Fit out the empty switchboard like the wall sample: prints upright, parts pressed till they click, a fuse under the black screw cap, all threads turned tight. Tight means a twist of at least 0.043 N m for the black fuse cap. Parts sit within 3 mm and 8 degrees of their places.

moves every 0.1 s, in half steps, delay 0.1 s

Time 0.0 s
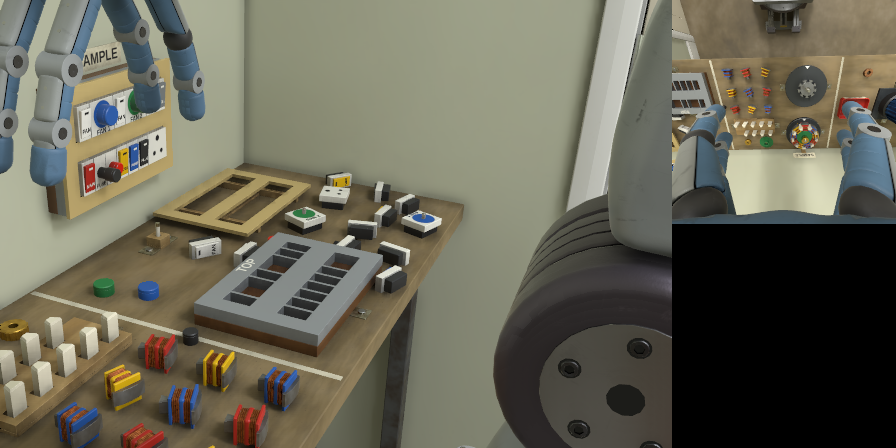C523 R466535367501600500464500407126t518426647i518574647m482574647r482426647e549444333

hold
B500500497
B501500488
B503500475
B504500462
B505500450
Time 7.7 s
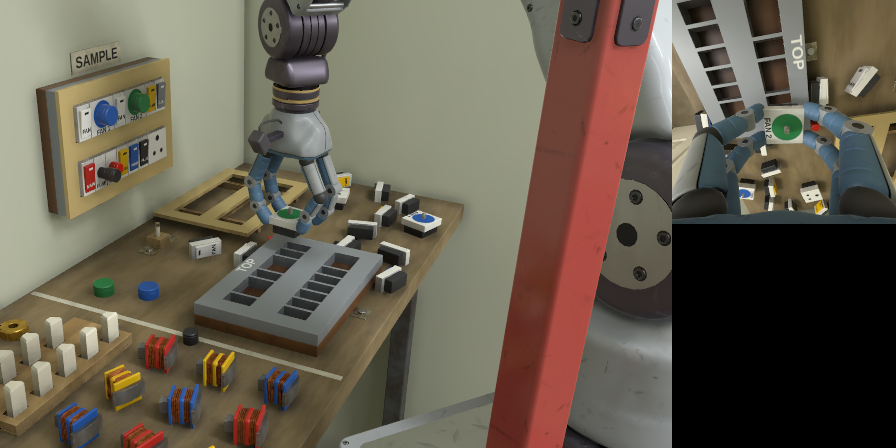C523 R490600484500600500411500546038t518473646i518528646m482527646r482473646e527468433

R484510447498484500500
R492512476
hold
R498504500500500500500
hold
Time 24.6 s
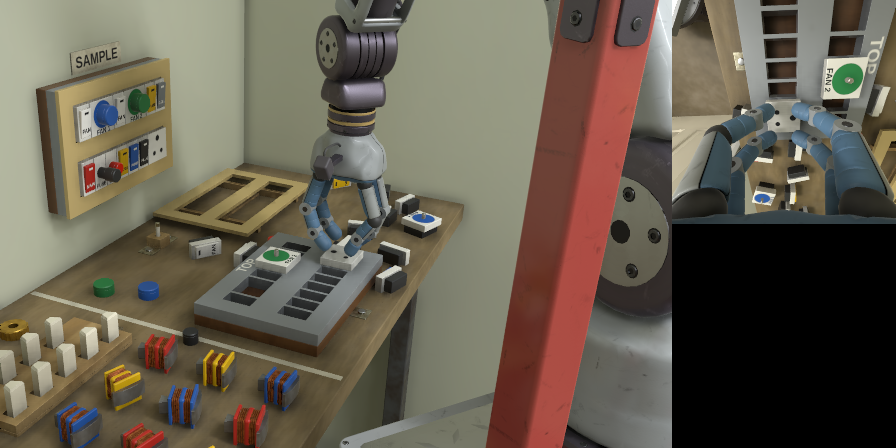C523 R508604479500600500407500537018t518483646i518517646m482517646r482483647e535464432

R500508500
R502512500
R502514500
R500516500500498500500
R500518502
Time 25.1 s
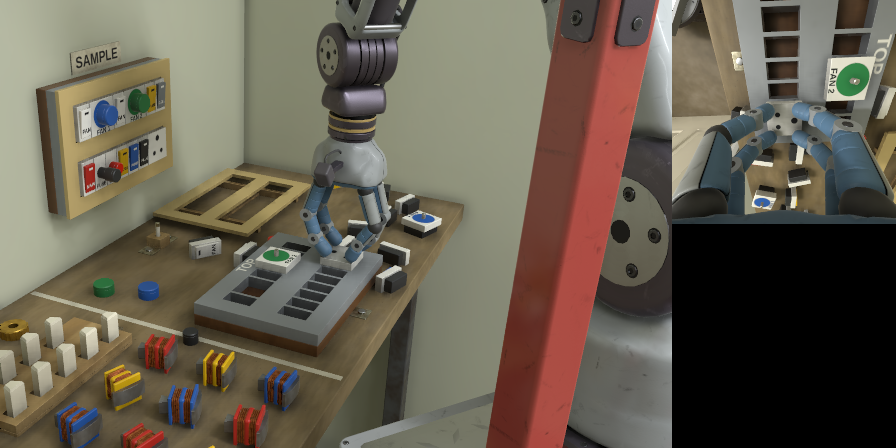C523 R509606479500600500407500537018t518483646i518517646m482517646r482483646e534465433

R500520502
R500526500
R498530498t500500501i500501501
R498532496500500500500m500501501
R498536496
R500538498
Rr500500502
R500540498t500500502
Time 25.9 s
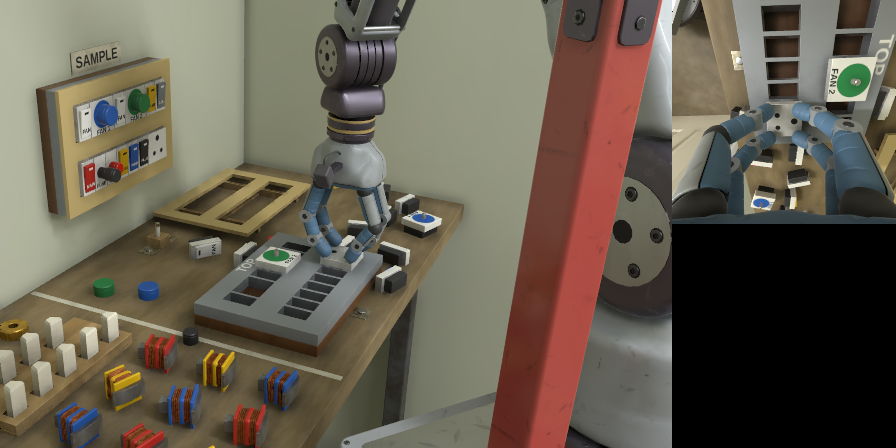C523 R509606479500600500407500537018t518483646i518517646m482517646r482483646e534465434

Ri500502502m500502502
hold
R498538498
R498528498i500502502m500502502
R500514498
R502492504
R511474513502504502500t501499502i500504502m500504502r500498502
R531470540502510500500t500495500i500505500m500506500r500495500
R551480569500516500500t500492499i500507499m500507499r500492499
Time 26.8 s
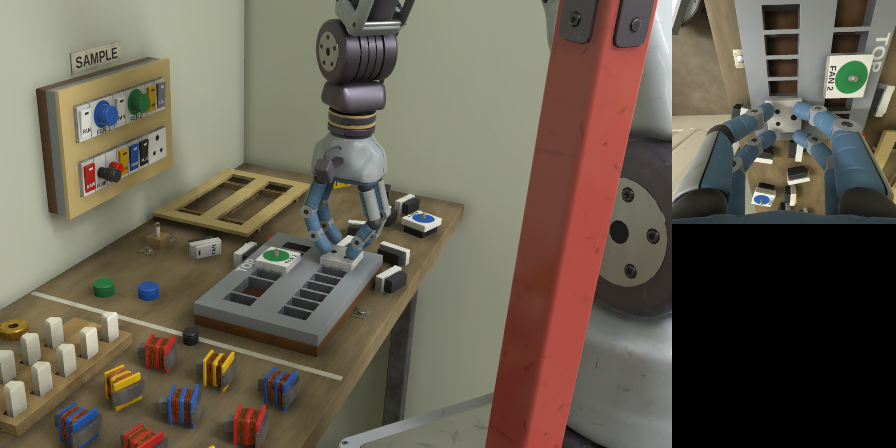C523 R509604480500600500407500538021t518482648i518519648m482519648r482482648e535464432

R565496590500520500500t500490498i500509498m500509498r500490498
R573502597500520500500t500489499i500511499m500510499r500489499
R575506599500522500500t500491500i500509500m500509500r500491500
R575504599500522500500t500495500i500506500m500506500r500494500
R573504597502522500500
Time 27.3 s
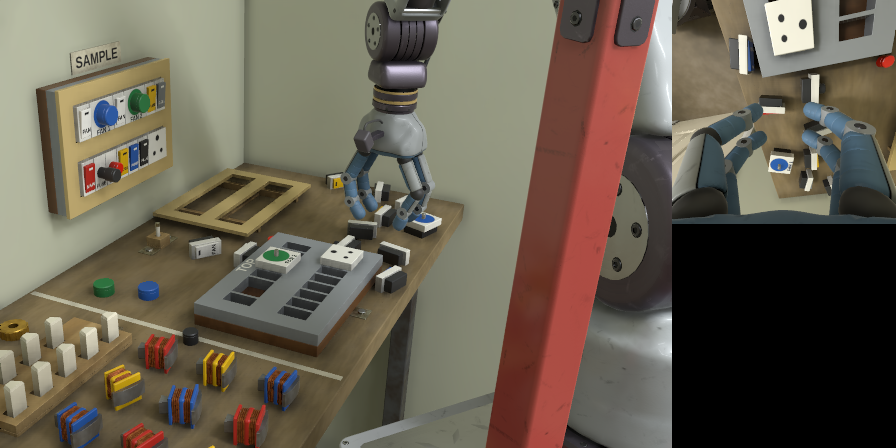C523 R525602502500600499415500553047t519468647i518531647m482531647r482469647e544469443

R571506593502520500500
R553508570502516500500
R533510544500510498500
R513506519
hold
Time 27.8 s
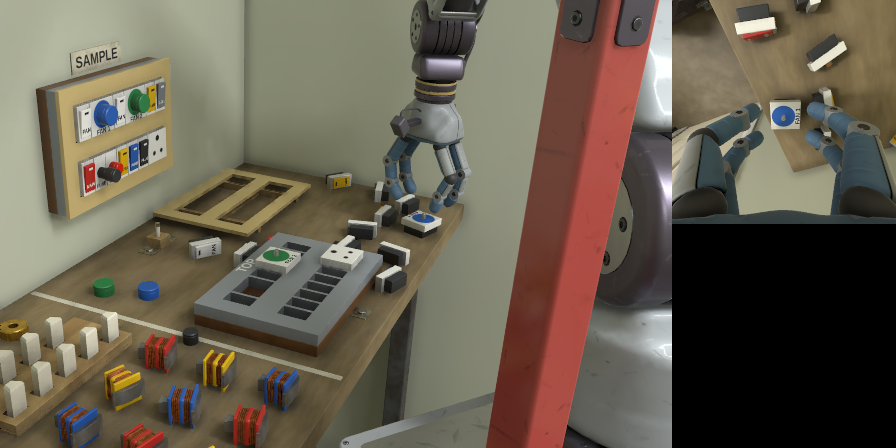C523 R540604522500600500424500565052t519466647i518534647m482534647r482466647e552477454

R500500500502500500500
R500500500
R500502500
R496516500
R496534500
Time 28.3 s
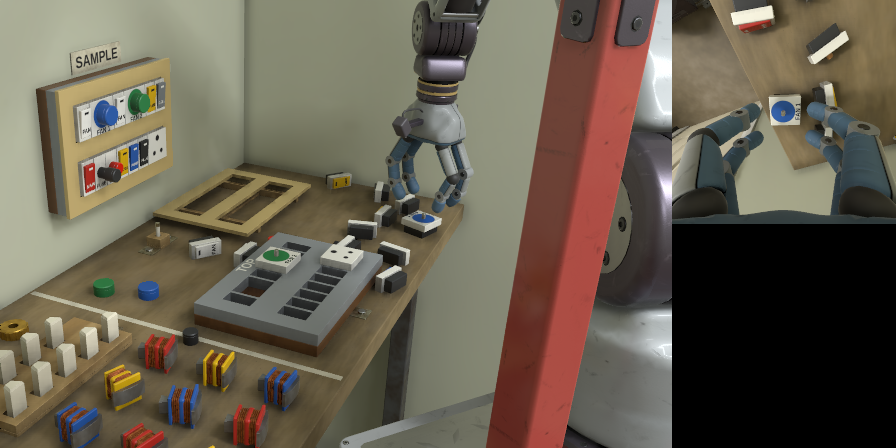C523 R541604523500600500425500566052t519466647i518534647m482534647r482466647e552477454

R496540500
R498536500t500502500i500498500m500498500r500502500
R500526500t500505500i500495500m500495500r500505500
R500518500t500505500
R500508500t500505500i500495500m500495500r500505500
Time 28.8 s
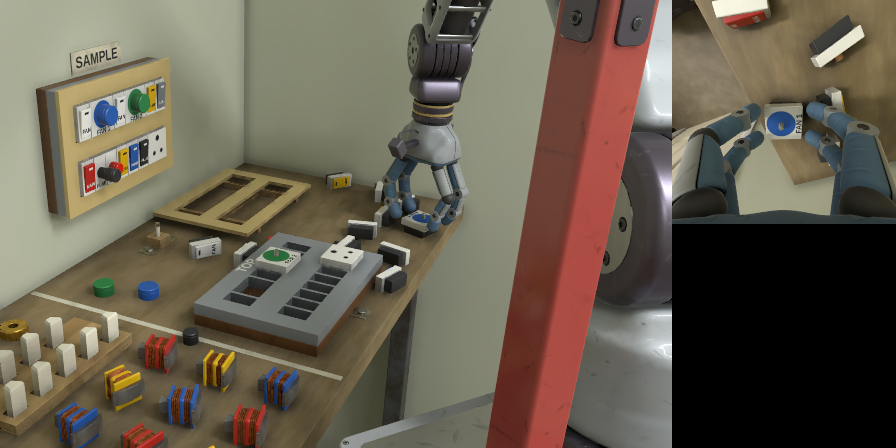C523 R540612523500600500424500566048t519468647i518532647m482532647r482468647e551482458

Rt500502500i500498500m500498500r500502500
Rt500516495i500477493m500477493r500523493
Rt500530487i500458480m500458480r500542480
R500498500t500535483i500453474m500453474r500547474
R500484500t500531486i500457478m500457478r500543478
R500464500t500528488i500460481m500460481r500539481
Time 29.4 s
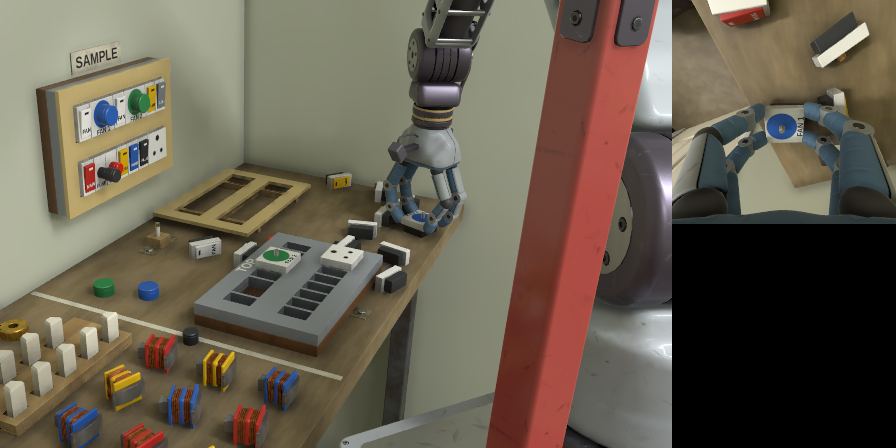C523 R540613523500600500424500566038t519474646i518528646m482527646r482473646e551482459

R496442496500506500500t500526489i500461482m500462482r500538483
R489432487500516500500t500526490i500462483m500463483r500536484
R468442466500542500500t500525490i500463484m500463484
R448460444500570502500
R433476429498588502500m500464484r500535485
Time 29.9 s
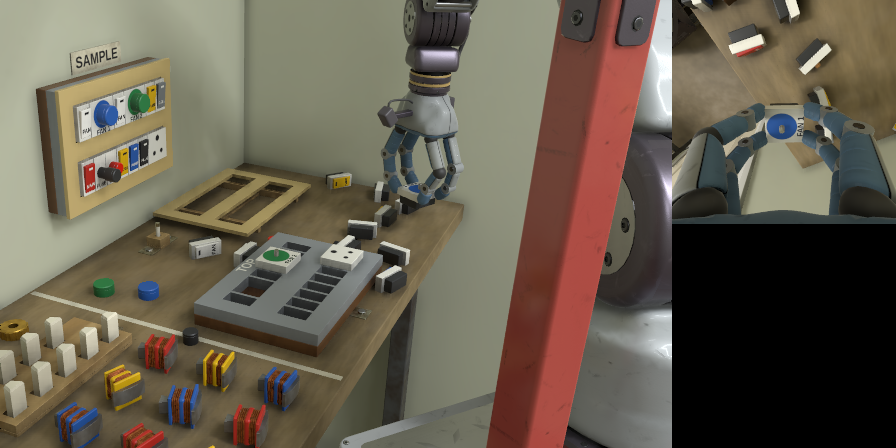C523 R536599518500600500440500580038t519474646i518528646m482528646r482473646e551474451

R428484423498598500500
R424492421498602500500
R424494419500602500500
R424496421498602502500
R424498421498602502500
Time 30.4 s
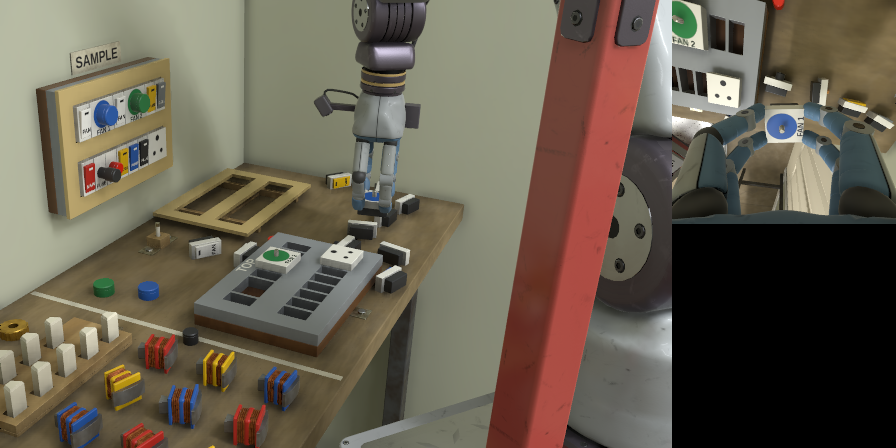C523 R517596498501600500522500597038t519474646i518528646m482528646r482473646e542466438

R424500421498602500500
R424500421498602500500
R424502421498602500500
R424504419498602500500
R424508421500602500500
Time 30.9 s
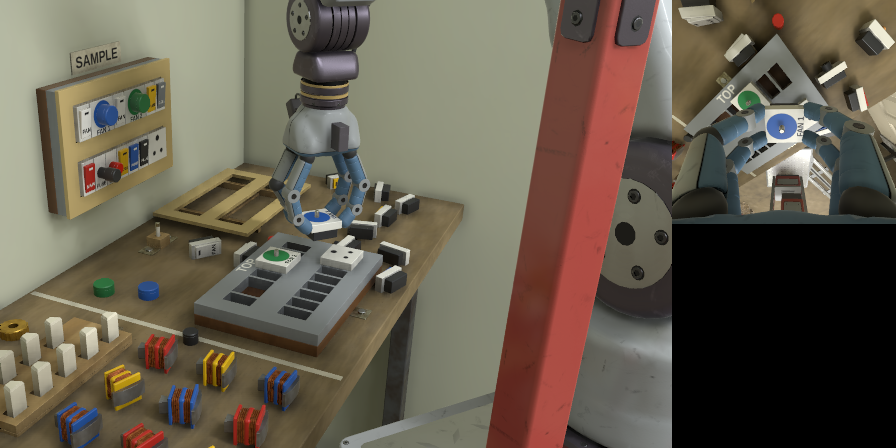C523 R498596477500600499591500542038t519474646i518528646m482528646r482473646e533462428

R426512421500602500500
R435518430498590500500
R446522444498574500500
R468522466498546500500
R487516485500520500500
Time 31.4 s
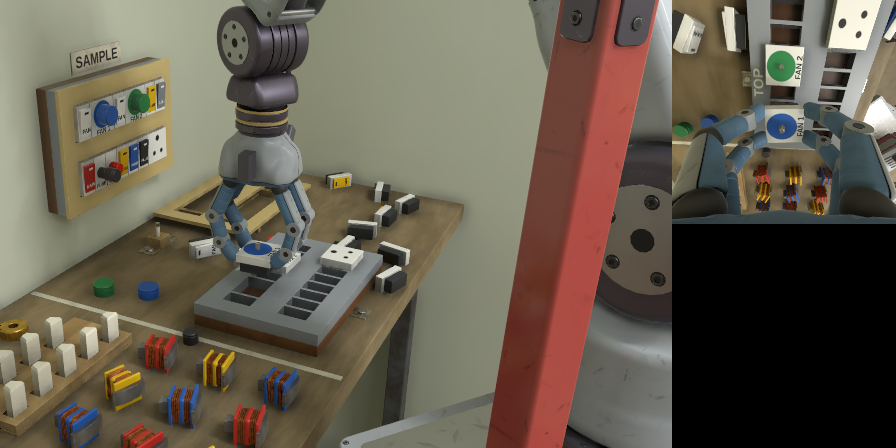C523 R482600459501600499594499467038t519474646i518528646m482528646r482473646e523462420

hold
R500502500
hold
hold
R500508502506500502500
R500516502510498503500
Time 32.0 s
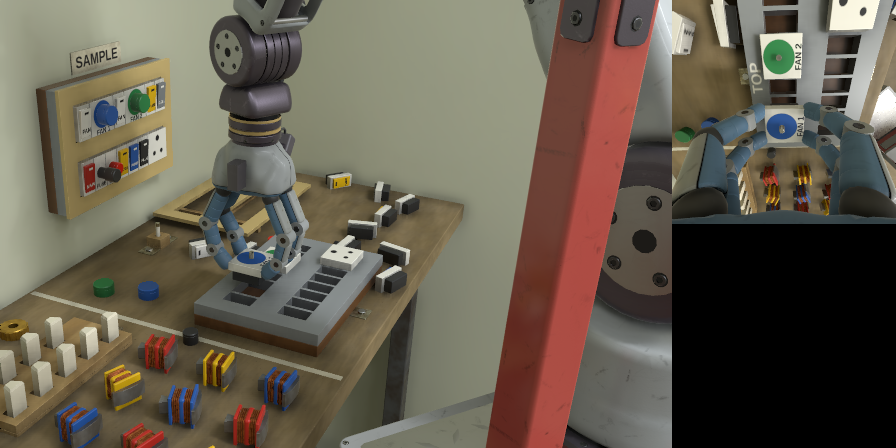C523 R481602458501600499593499463038t519474646i518528646m482528646r482473646e521463420

R500518502512498503500
R500514500510498503500
R500510500t500524491
R500508500
R500506498
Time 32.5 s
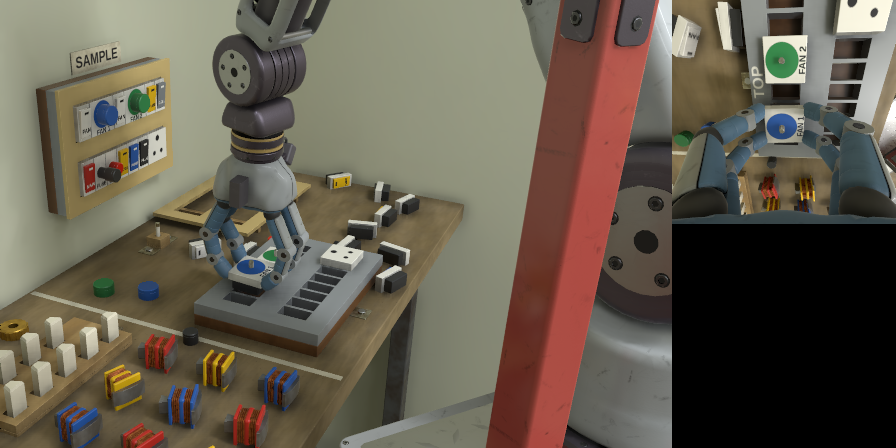C523 R481606459498600507593504465038t519474646i518528646m482528646r482473646e520464420

R500502498498500500500
R500502498496500498500
R500502500496500498500
R500504502494500498500
R500504504490500499500
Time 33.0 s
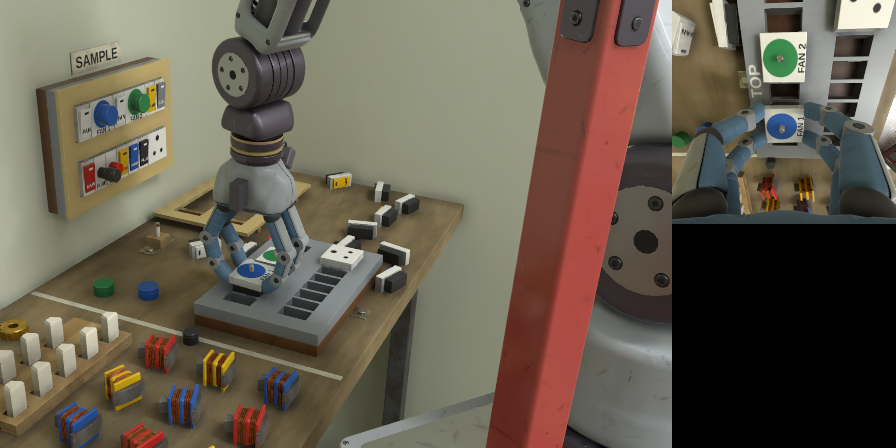C523 R481607458499600505594503465038t519474646i518528646m482528646r482473646e519464421

R500506504492500499500
R500508502
R500508500
R500508500
R500506500
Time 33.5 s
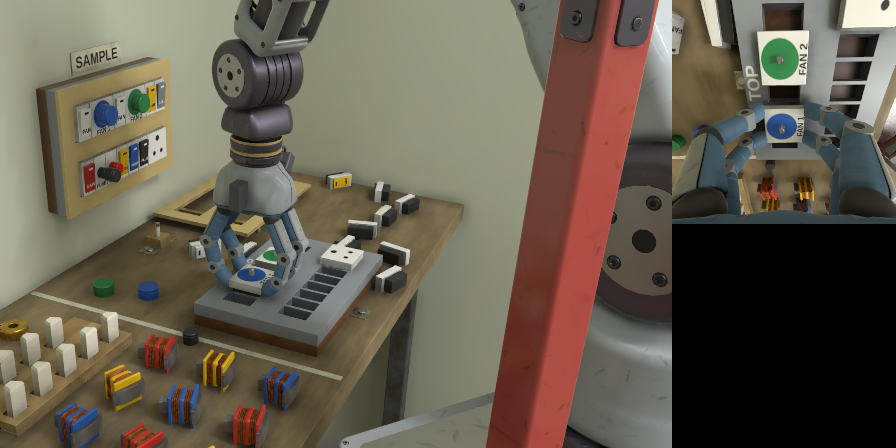C523 R481608459500600500593500464038t519474646i518528646m482528646r482473646e518466423

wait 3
Rt500518494i500472490m500472490r500527491
R500500500t500506499i500490498m500490498r500510498
Rt500499500i500500501m500500501r500500501
Ri500501500m500501500r500500499
hold
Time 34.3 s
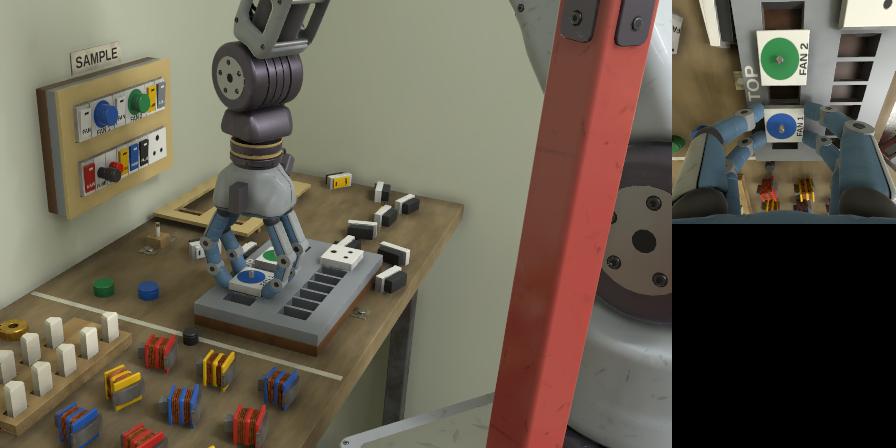C523 R481609459500600500593500464042t519471646i518529647m482529647r482471647e518466423

Rt500500499i500500499m500500499r500500499
Rt500498500i500502500m500502500r500498500
R500500500t500493500i500507500m500507500r500493500
R500494500t500490500i500511500m500511500r500489500
R500488500500502500500t500501501i500500501m500500501r500501501
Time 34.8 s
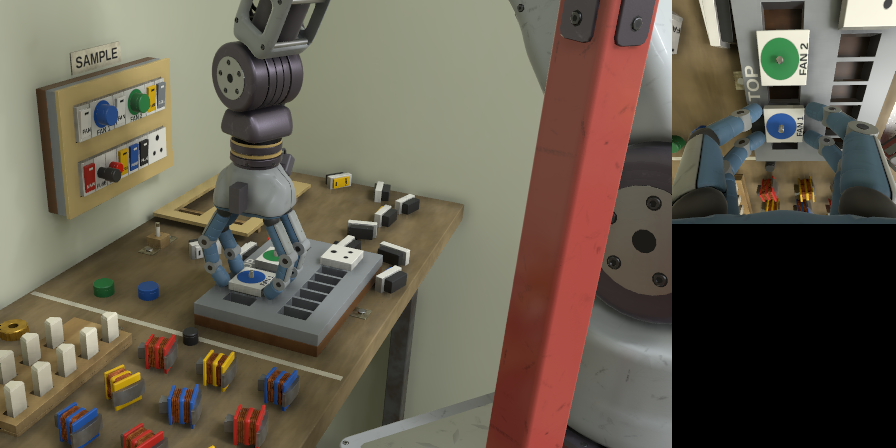C523 R481609459500600500593500464051t519467646i518534646m482533646r482467646e518466423

R500484500t500509501i500491501m500491501r500508501
R500484500t500512500i500488500m500488500r500512500
R500484498t500510500i500489500m500489500r500511500
R500486498i500489500m500490500r500511500
R500490500t500505500i500494500m500495500r500505500
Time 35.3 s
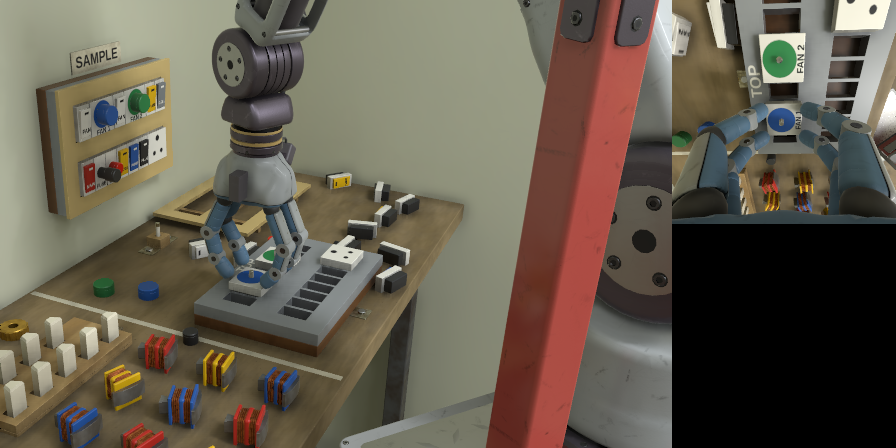C523 R481605458500600500593500464032t519477647i518525647m482525647r482476647e520464421

R500496500t500505500i500494500m500494500r500505500
Rt500506499i500492498m500492498r500507498
Rt500515494i500477491m500477491r500522491
Rt500502499i500497499m500497499r500502499
R500502500t500496501i500506502m500506502r500494502
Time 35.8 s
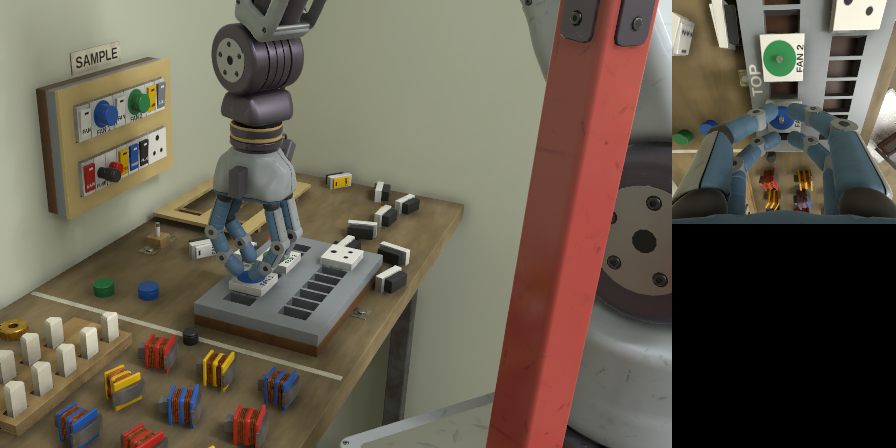C523 R481604458500600500593500464001t519490643i518507643m482507643r482492642e520464421

R500508500t500493503r500490504
R500516500
R500522500
R500524500
R500530500i500501501m500501501
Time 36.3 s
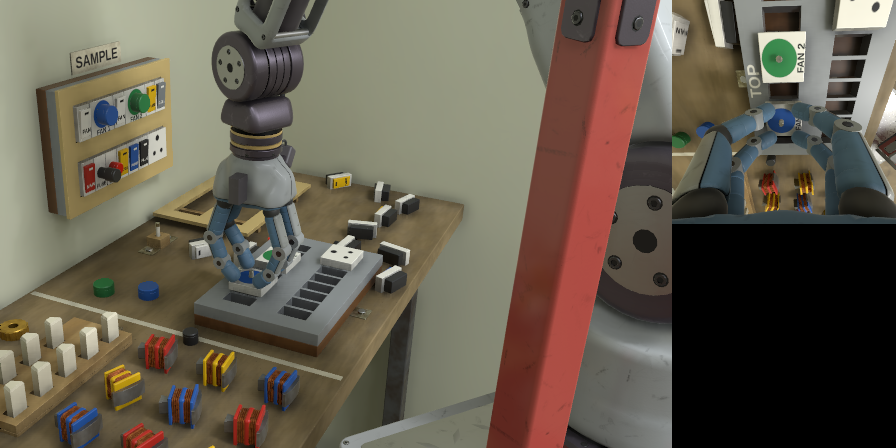C523 R481606458500600500593500464017t519483646i518517646m482517646r482483646e519465422

R502538500t499499501i500501501r500499501
R502538500t500503499i500496499m500496499r500504499
Rt500509497i500487496m500487496r500513496
Rt500515494i500477491m500477491r500522491
Rt500522490i500469484m500469485r500530484
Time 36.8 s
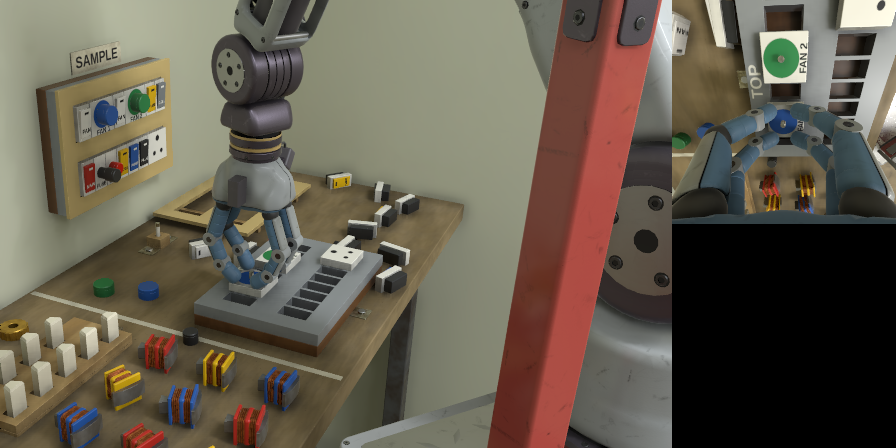C523 R480607459499600501593502464008t518487644i518511643m482511643r482489643e519465422

R510528493t500516494i500481490m500481490r500519490
R512518493t500510498i500494497m500489495r500511495
R512504493t500505500i500499501m500495499r500506499
R510484497496498494500t500502501i500503502m500499500r500502500
R503466508496490496500t500500501i500504502m500500501r500500501
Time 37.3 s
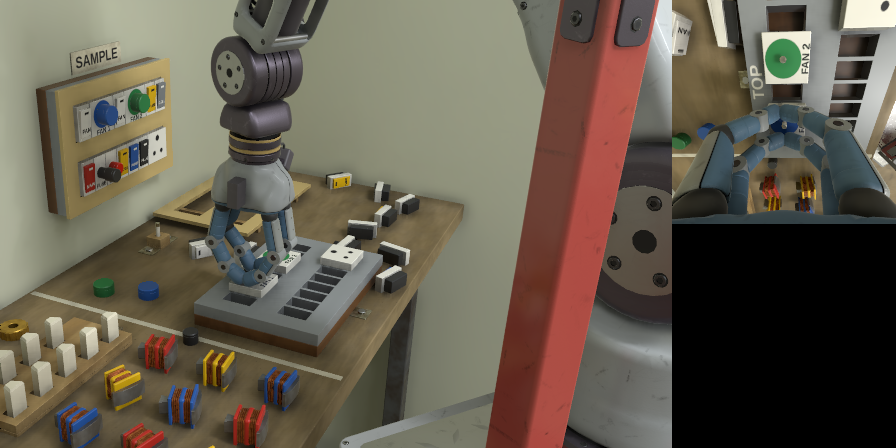C523 R481607459499600501593501464000t518491643i518503641m482506642r482494642e518465422

R492466533496464496500t500494502i500509503m500506502r500494502
R484482555496436496500t500484503i500520505m500518504r500482504
R479498572496416496500t500478502i500526504m500525503r500475503
R475504578496404496500t500482501i500522502m500521502r500478502
R476508580496400496500
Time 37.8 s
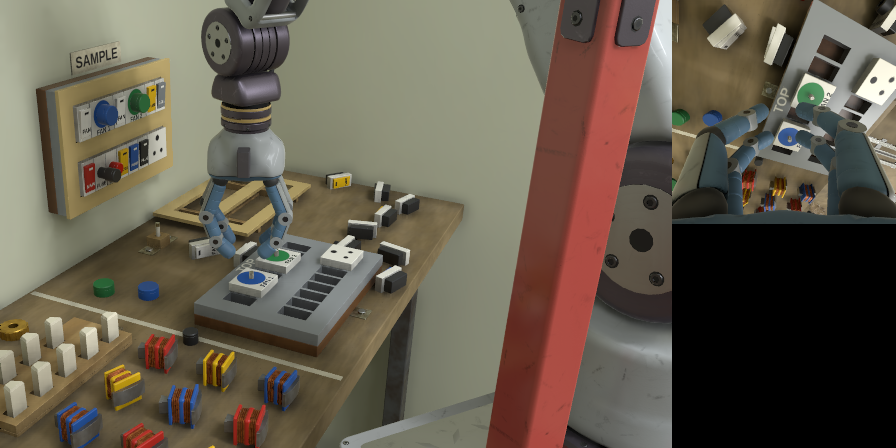C523 R477602470503600498599498512037t518472646i518525647m482525646r482475647e519467425

R475510576496398496500
R479510574494400498500r500498500
R481510566492406499500
R485510549494430498500m500501500
R492510531498456500500
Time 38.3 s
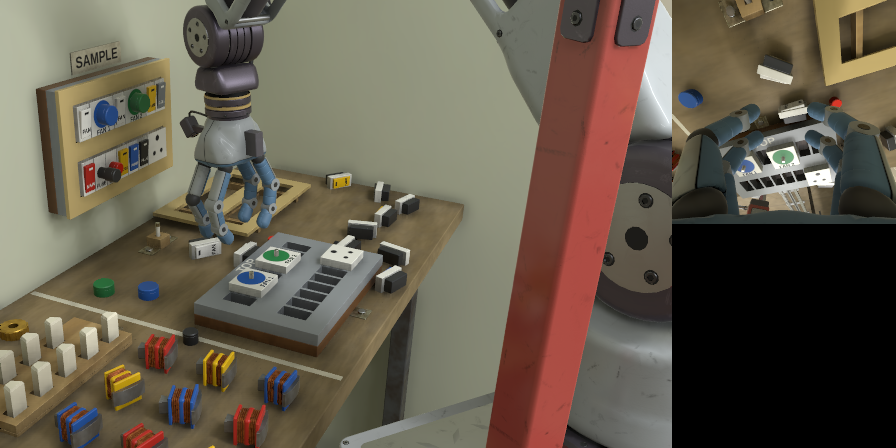C523 R471604489507600496555499583052t518466646i518534647m482533646r482466647e514478437

R497506514500478500500
hold
hold
hold
R498518500
R498536500
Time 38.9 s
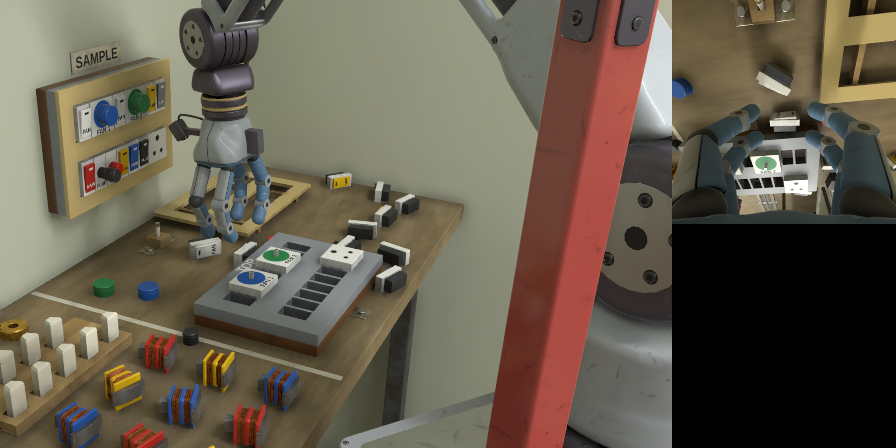C523 R471605492508600497543500590052t518466646i518534647m482534646r482466647e512481439

R498544502
R500536500t500501500i500498500m500499500r500502500
R500528500t500505500i500495500m500495500r500505500
R502518500
Rt500501500i500499500m500499500r500501500
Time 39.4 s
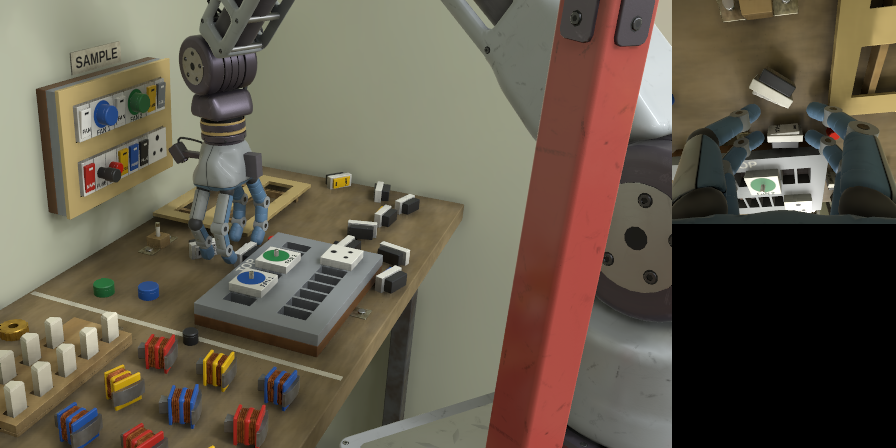C523 R470614492508600497543500590049t518467646i518533647m482533646r482468647e510486442

R500502500t500510498i500485497m500486497r500515497
Rt500519494i500472490m500472491r500529490
Rt500524491i500466486m500466486r500535485
R500496500t500492502i500511503m500500501r500499500
R500482500m500501501r500498501
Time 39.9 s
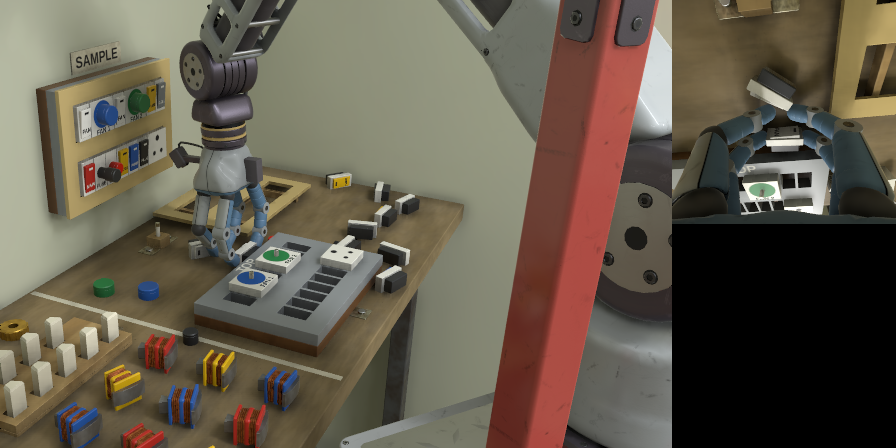C523 R471615492508600497543500590002t518488641i518506639m482528646r482473646e509487443

R500464500498498500500r500498501
R498446498496496500500
R494438496490490503500m500499500
R483454491477474512500
R475482488461456521500r500501499
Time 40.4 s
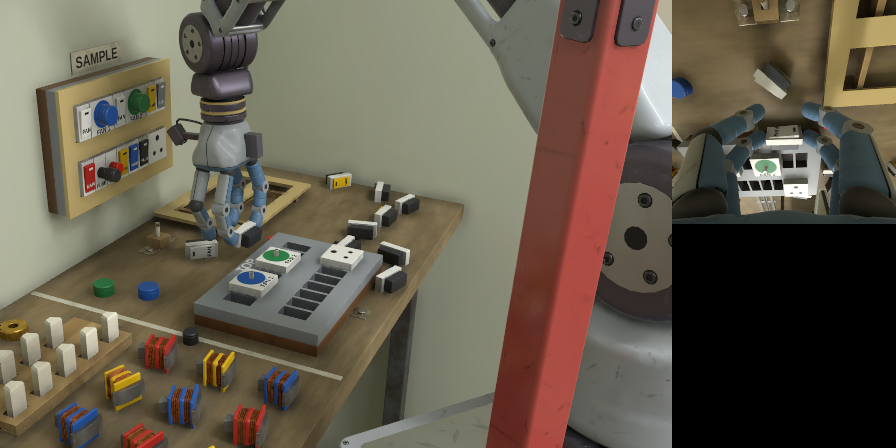C523 R470605491507600494540503592040t518472646i518528646m482530647r482470647e512482440

R471500482456446531500m500498499r500502499
R469506482457444541500
R471504480462446551500
R475506482466450561500m500498500r500502500
R477502482473454568500
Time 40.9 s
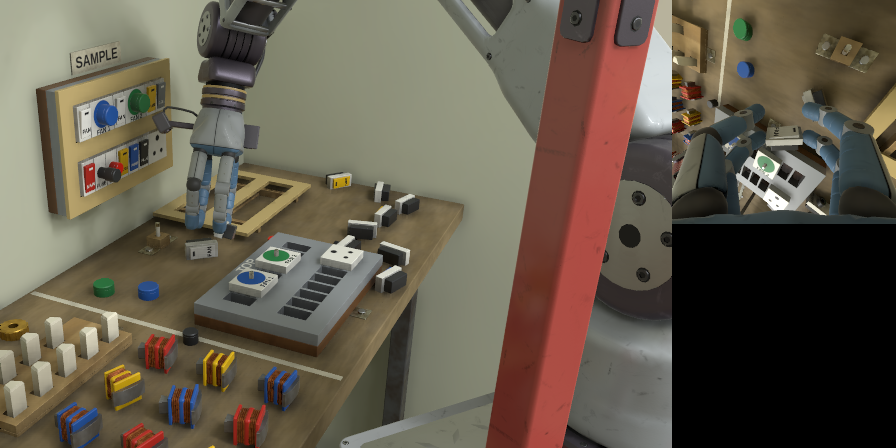C523 R462603486490591459491540591040t518472646i518528647m482529647r482470646e513491449

R481504485481458574500m500497500
R483504483489464577500r500503500
R485506483498470580500
R487512485504476578500m500497499
R491514489507484570500
